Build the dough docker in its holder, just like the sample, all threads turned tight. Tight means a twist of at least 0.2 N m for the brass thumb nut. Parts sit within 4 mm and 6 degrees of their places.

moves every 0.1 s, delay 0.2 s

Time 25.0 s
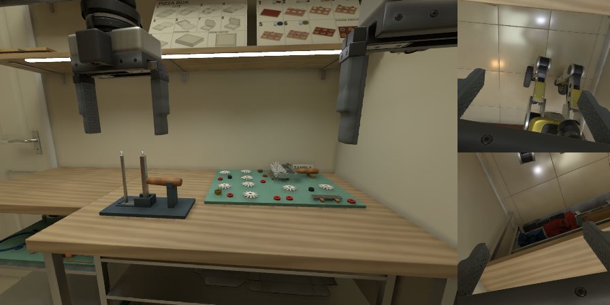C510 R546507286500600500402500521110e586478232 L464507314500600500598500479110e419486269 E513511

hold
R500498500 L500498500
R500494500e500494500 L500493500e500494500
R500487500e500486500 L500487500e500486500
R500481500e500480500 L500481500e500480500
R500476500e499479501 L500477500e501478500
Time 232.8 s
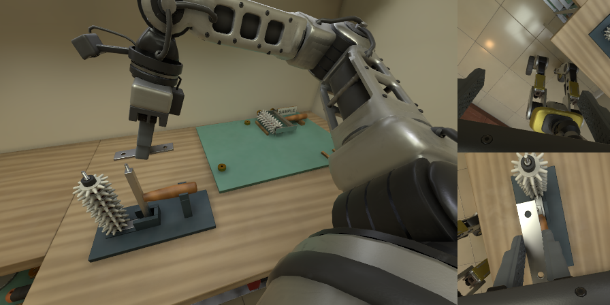C536 R462547309465593488469500595021e548511337 L405494239500600500569500572110e419473176 E454537

R481507492
R491504497
hold
hold
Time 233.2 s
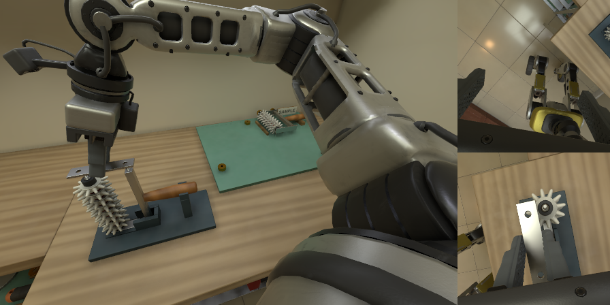C536 R448550302465593488469500595021e534508336 L405494239500600500569500572110e419473176 E454537

R500500500
R499500501
R499500504
R498500508500501500500
R497501510
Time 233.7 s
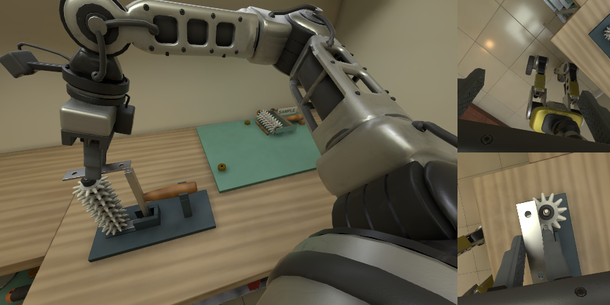C536 R447551302464593488469500595021e533508336 L405494239500600500569500572110e419473176 E454537

R497503510
R498503508
R498503505
R499504502
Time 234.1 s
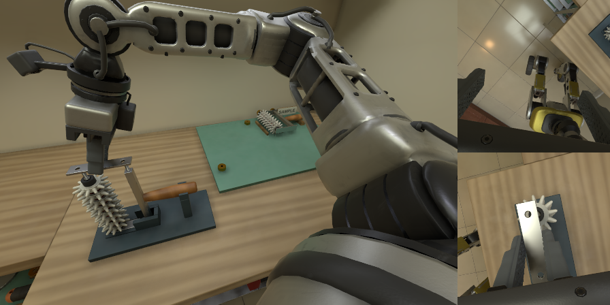C536 R446551306464593489470500595021e533509336 L405494239500600500569500572110e419473176 E454537

R500506500
R500509500
R500510500
R500508500
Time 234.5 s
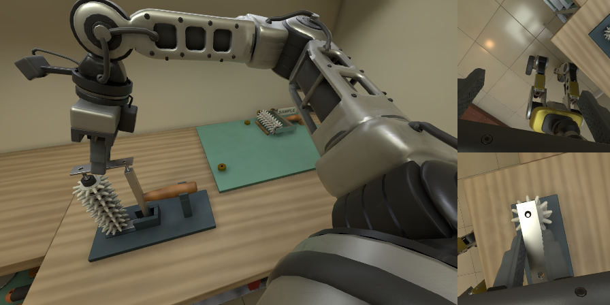C536 R446553307464593489470500595021e533510337 L405494239500600500569500572110e419473176 E454537

R500506500
hold
R500501500
hold
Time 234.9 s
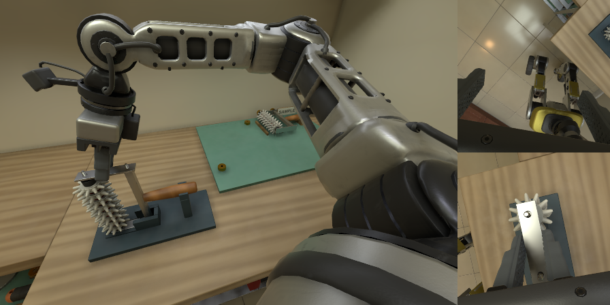C536 R446557307464593489470500595021e533512337 L405494239500600500569500572110e419473176 E454537

hold
R500500500500500500511
hold
hold
hold
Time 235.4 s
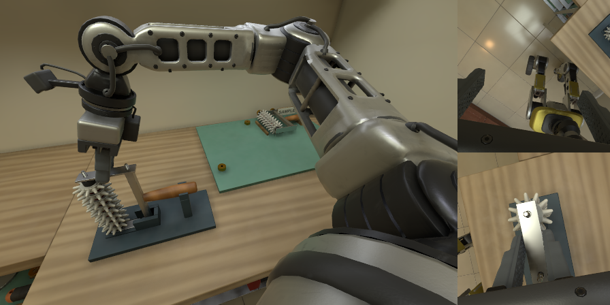C536 R446557307464593489470500595032e533512337 L405494239500600500569500572110e419473176 E454537

R502496500
R504490501
R514486506
R530487513
R541494522500505499508e544503500
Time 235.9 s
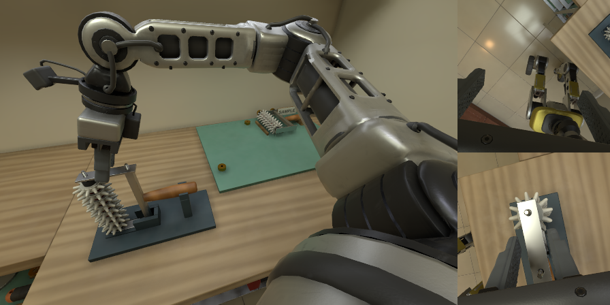C536 R447555307464593489470500596032e534512337 L405494239500600500569500572110e419473176 E454537

R541504531500513499500
R539515538500521499500
R540523543500525498500
R541529546500526498500
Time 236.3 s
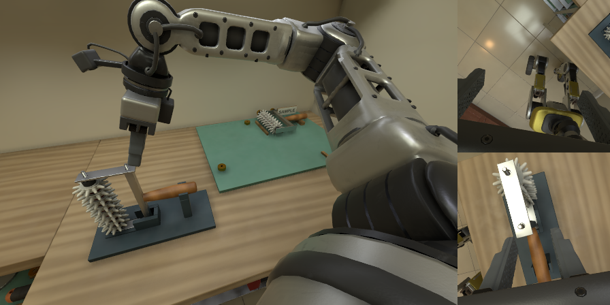C536 R461553316464593492479500598040e550513337 L405494239500600500569500572110e419473176 E454537

R540532545500525498500
R539536543500523499500
R537538542500520499500
R535539539500517499500
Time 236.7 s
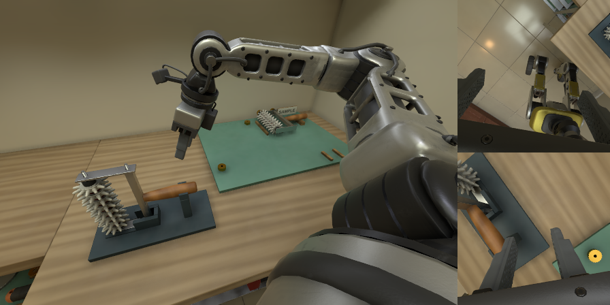C536 R478564335465594505516501599040e569522334 L405494239500600500569500572110e419473176 E454537

R531538534500514499500
R524532525500511499500
R516522517501508499500
R508512509501505499500
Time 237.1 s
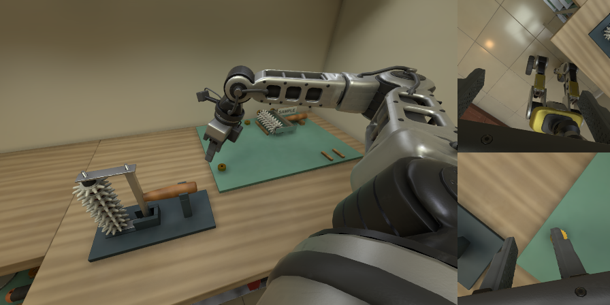C536 R493581352468594513540501591040e581530328 L405494239500600500569500572110e419473176 E454537

hold
hold
hold
hold
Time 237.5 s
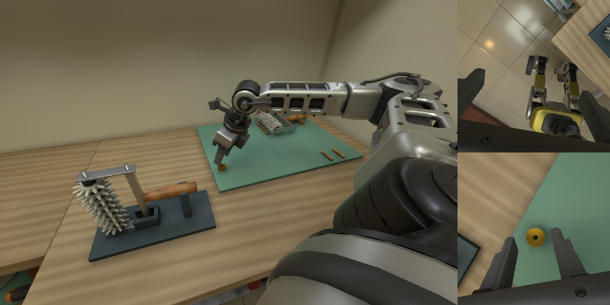C536 R497587356470594516548500588040e583531327 L405494239500600500569500572110e419473176 E454537

R500504500
R500510500
R500517500
R499520500
R499518500
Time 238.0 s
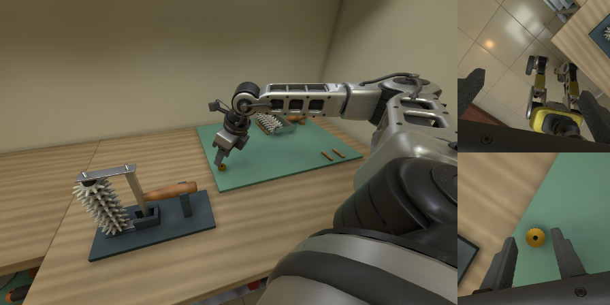C536 R497589356471594516548500588040e582531327 L405494239500600500569500572110e419473176 E454537

R500513500
R500507500
R500503500
hold
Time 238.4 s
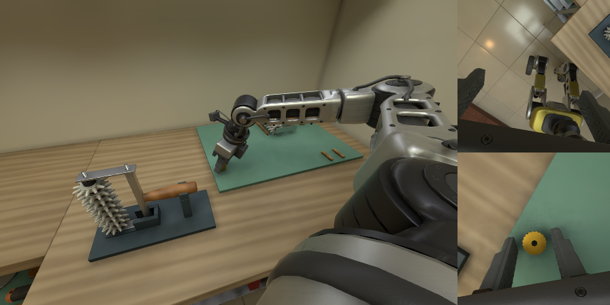C536 R497596356471594516548500588040e582532328 L405494239500600500569500572110e419473176 E454537

hold
R500500500500500501480
hold
hold
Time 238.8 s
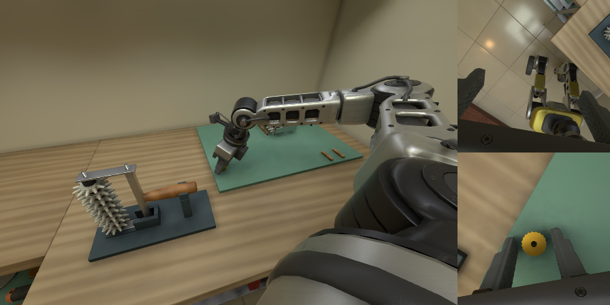C536 R497597356471594516548500588040e581532328 L405494239500600500569500572110e419473176 E454537

hold
R500500500500500499492
hold
hold
R500493500
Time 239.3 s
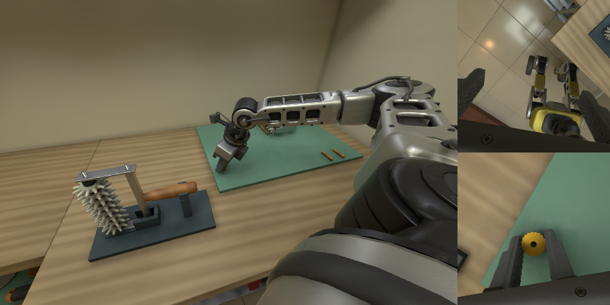C536 R497597356470594516548500588026e582532328 L405494239500600500569500572110e419473176 E454537

R498485498
R492473492
R485463485e492490504
R475459477500499500500e483485509
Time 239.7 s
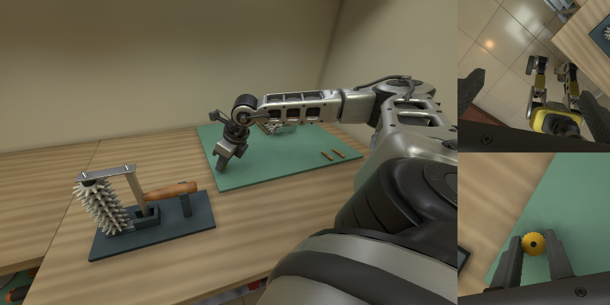C536 R497594356470594516548500588026e582532328 L405494239500600500569500572110e419473176 E454537

R468458470
R465459466500499500500
R463459464499498500500
R462460463
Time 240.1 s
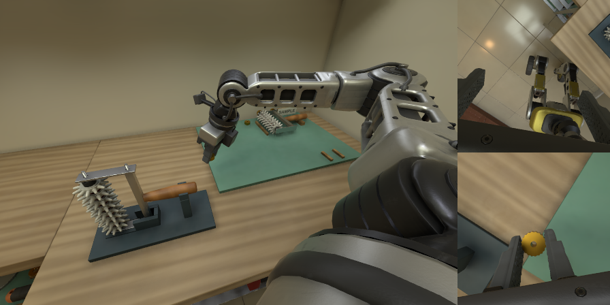C536 R487577347470594516547500588026e575527331 L405494238500600500569500572110e419473176 E454537

R461461463500499500500e455469508
R460463462500499500500
R460465461500498500500
R458469460
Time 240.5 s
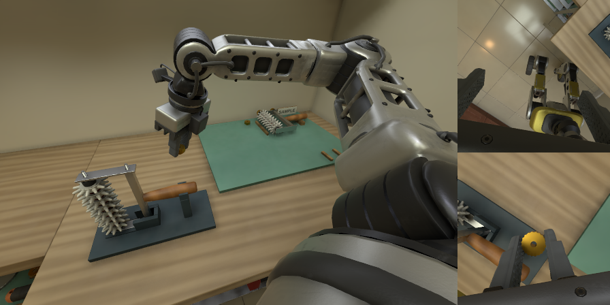C536 R471560331470594515545500589026e558516336 L405494239500600500569500572110e419473176 E454537

R457475460500499501500
R460487461e452479488
R465499466
R476507477
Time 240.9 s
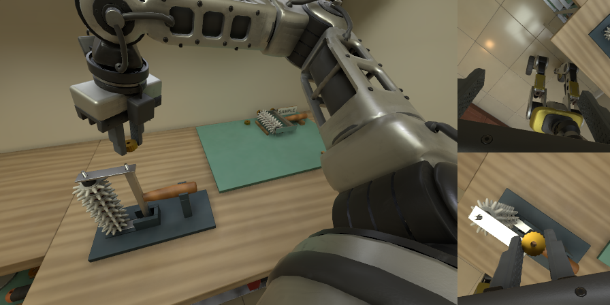C536 R454547314470594515544500590026e536504335 L405494239500600500569500572110e419473176 E454537

R487510488
R495507496
R499502499500499500500
R500500500
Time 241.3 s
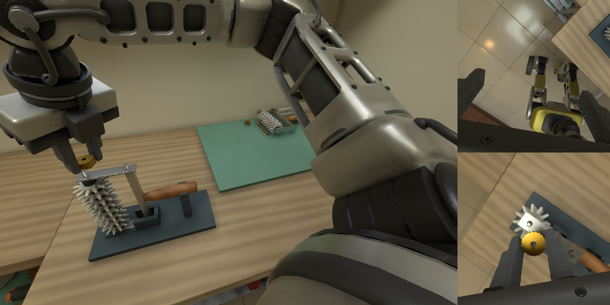C536 R443549304469594515544500590026e523501331 L405494239500600500569500572110e419473176 E454537

hold
hold
R497500501
R493500503
R491501504
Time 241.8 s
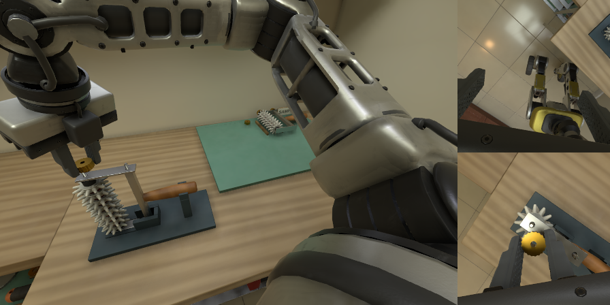C536 R442549303469594515543500590026e522501331 L405494239500600500569500572110e419473176 E454537

R491503504
R493503503
R496503502
R498503501
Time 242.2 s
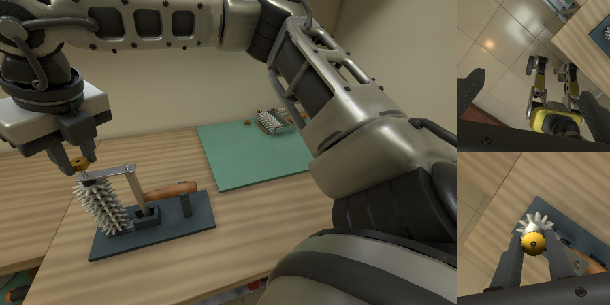C536 R439550305470594515543500590026e520502330 L405494239500600500569500572110e419473176 E454537

R499503500
R500504500
R500505500
R500506500
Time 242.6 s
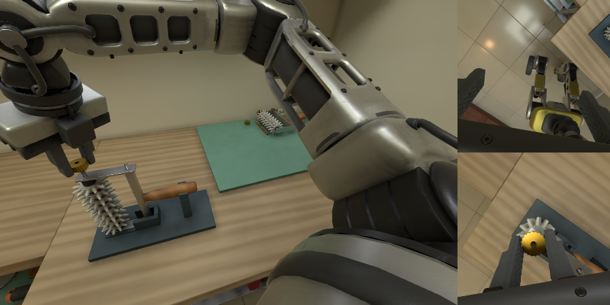C536 R438551305469594515543500590026e519503330 L405494239500600500569500572110e419473176 E454537

R500505500
hold
hold
R500500500500500500510
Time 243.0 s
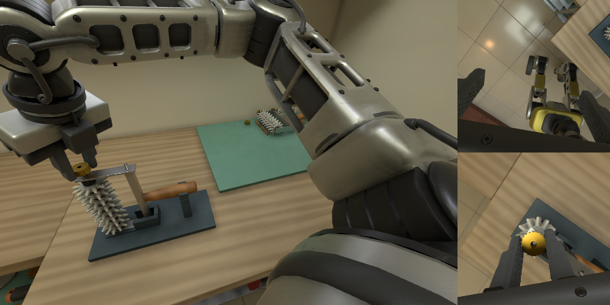C536 R438554305469594515543500590026e519504331 L405494239500600500569500572110e419473176 E454537

R500500500500500500509
R500499500
hold
R500500500499500499500
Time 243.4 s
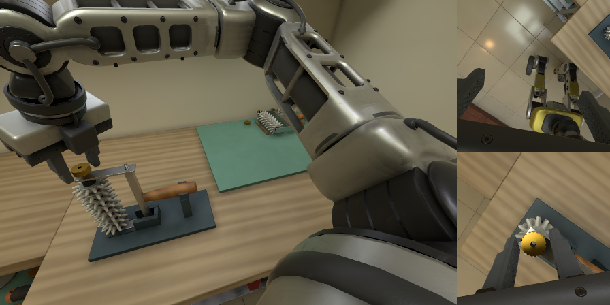C536 R438554305469594515543500590036e519504331 L405494239500600500569500572110e419473176 E454537

R501501500496496491500
R501501500493490483500
R501501499493477478500
R501502499495465478500
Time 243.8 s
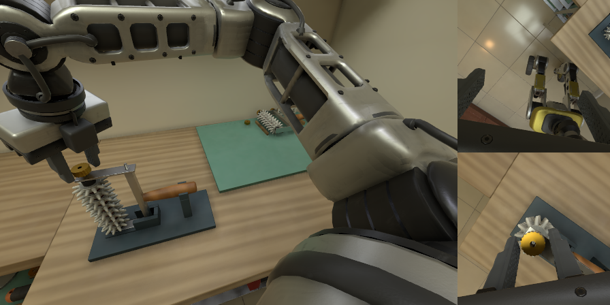C536 R438554305474596512541500591035e517504330 L405494239500600500569500572110e419473176 E454537

R501502499498461486500
R500500499499460495500
R500500500500455500500
R500500500500449500500e499504501
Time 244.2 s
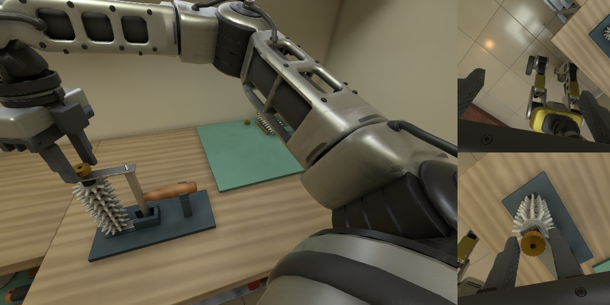C536 R439554305500600500498500600035e507507327 L405494239500600500569500572110e419473176 E454537

R500500500500445500500
R500500500500444500500
R500500501500444501500
R500500501500444501500
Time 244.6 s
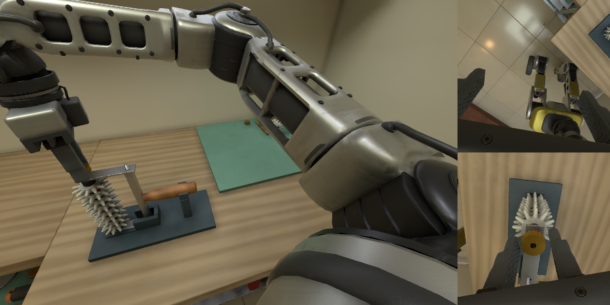C536 R438554305501600500433501574035e506509327 L405494239500600500569500572110e419473176 E454537

R500500500500444500500
R500500500500445500500
R500500500500445500500e498503500
R500500500500444500500
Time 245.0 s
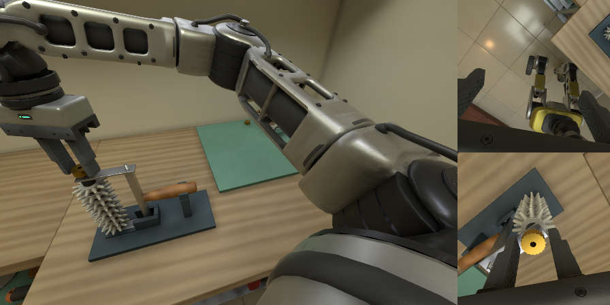C536 R438554305500600500400500501035e505513328 L405494239500600500569500572110e419473176 E454537

R500500500500444500500
R500501500500445500500
R500500500500452500500
R500500500500462500500
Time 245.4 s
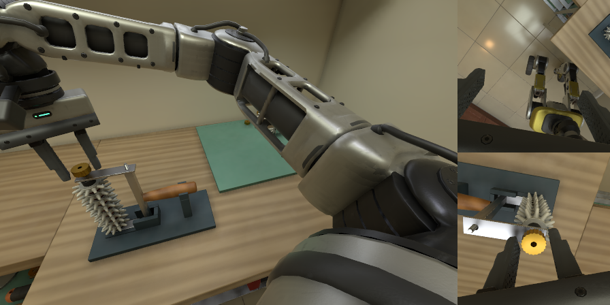C536 R438554305500600500430500428035e505515329 L405494239500600500569500572110e419473176 E454537

R500500500500478500500
hold
hold
hold
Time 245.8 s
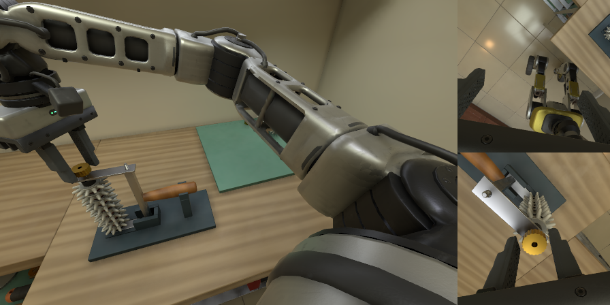C536 R438554305500600500478500402035e504517329 L405494239500600500569500572110e419473176 E454537

R500500499500500500487
R500500499500502500500
R500500499500515500500
R500500499500531500500
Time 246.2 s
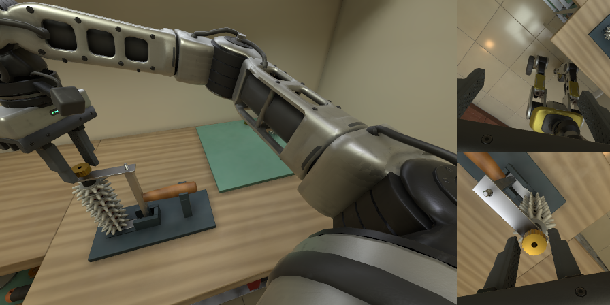C536 R439554305500600500479500402026e504517329 L405494239500600500569500572110e419473176 E454537

R500500500500545500495e502492499
R500500500500554500500
R500500500500558500500
R500500500500559500500
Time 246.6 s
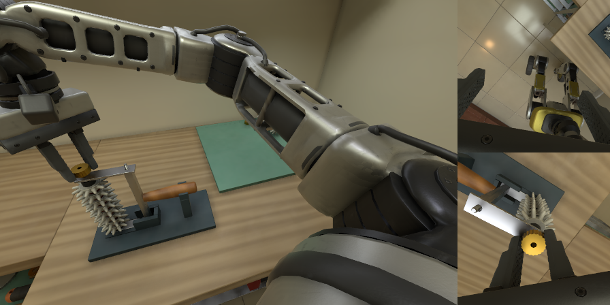C536 R438554305500600500443500418026e505515329 L405494239500600500569500572110e419473176 E454537

R499500500500559500500
R499500500500558500500
R499500500500558500500
R500500500500559500500
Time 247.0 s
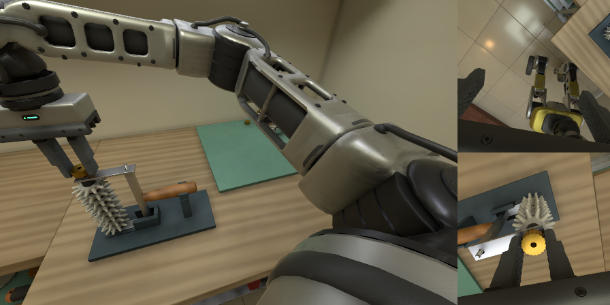C536 R438554305500600500401500489026e505513328 L405494239500600500569500572110e419473176 E454537

R500500500500559500500e502490498
R500500499500558500500
R499500499500558500500
R499500499500559500500
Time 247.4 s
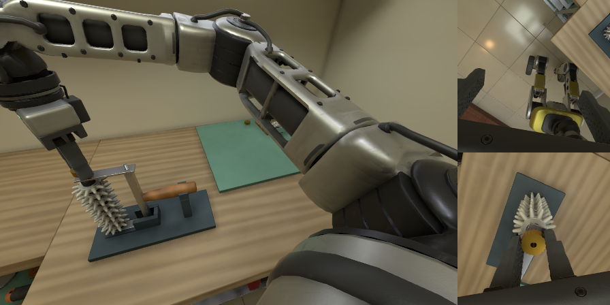C536 R439554305500600500427500568026e506510328 L405494239500600500569500572110e419473176 E454537

R499500500500559500500
R499500500500558500500
R499500500500558500500e502489496
R499500500500559500500
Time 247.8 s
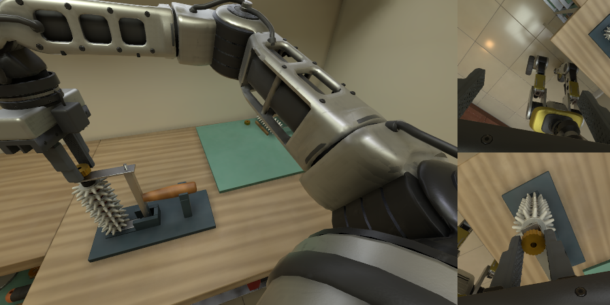C536 R438554305500600500503500600026e507507327 L405494239500600500569500572110e419473176 E454537

R500500500500559500500
R500500500500559500500
R499500500500558500500
R499500500500558500500
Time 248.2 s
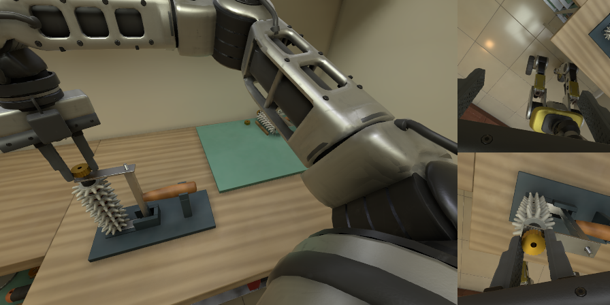C536 R438554305500600500578500563026e507502325 L405494239500600500569500572110e419473176 E454537

R499500500500559500500e502487494
R500500500500558500500
R500500500500550500500
R500500500500540500500
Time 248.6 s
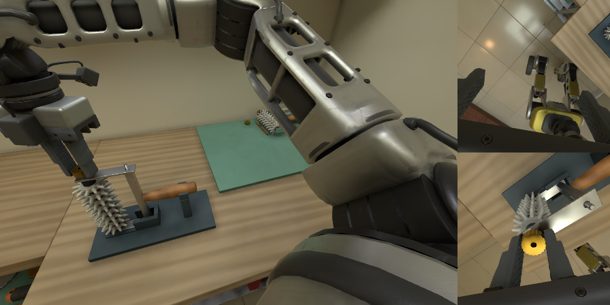C536 R438555305500600500598500482026e508498323 L405494239500600500569500572110e419473176 E454537

R500500500500523500500
R500500500500508500500
hold
hold
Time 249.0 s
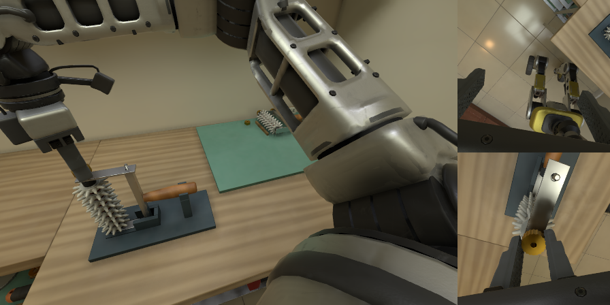C536 R438555305500600500573500432026e509495322 L405494239500600500569500572110e419473176 E454537

R500500500500500500510
R500500500500500500509
hold
hold
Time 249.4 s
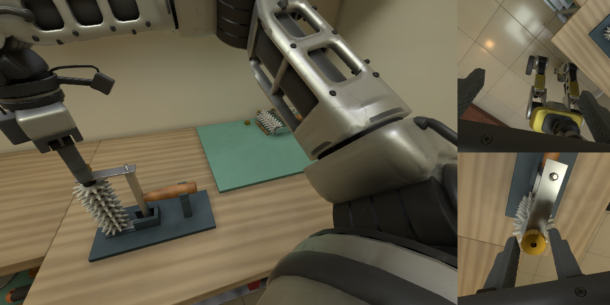C536 R438555305500600500572500431036e509495322 L405494239500600500569500572110e419473176 E454537

R500500500500492500500
R500500500500477500500
R500500500500462500500
R500500500500450500500
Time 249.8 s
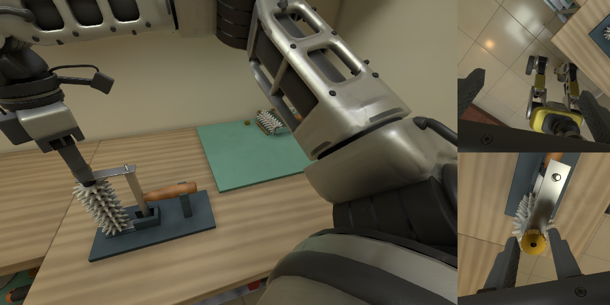C536 R438555305500600500578500437035e509495322 L405494239500600500569500572110e419473176 E454537

R500500500500444500500
R500500500500442500500
R500500500500442500500
R500500500500442500500e499508503
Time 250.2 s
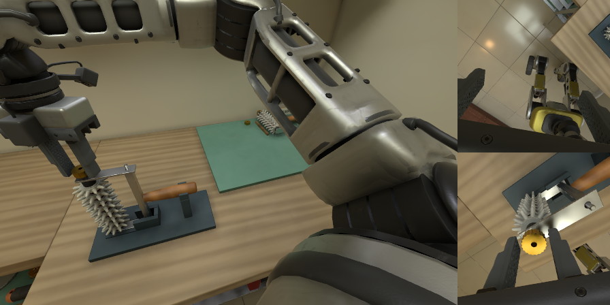C536 R438555305500600500600500506035e508499324 L405494239500600500569500572110e419473176 E454537

R500500500500442500500
R500500500500442500500
R500500500500442500500
R500500500500442500500
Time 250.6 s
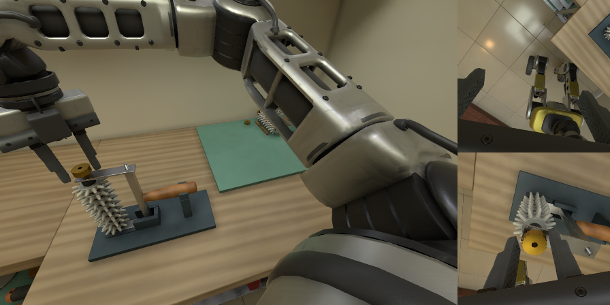C536 R438554305500600500561500579035e507503326 L405494239500600500569500572110e419473176 E454537

R500500500500442500500
R500501500500441500500e499506502
R500501500500441500500
R500500500499442500500
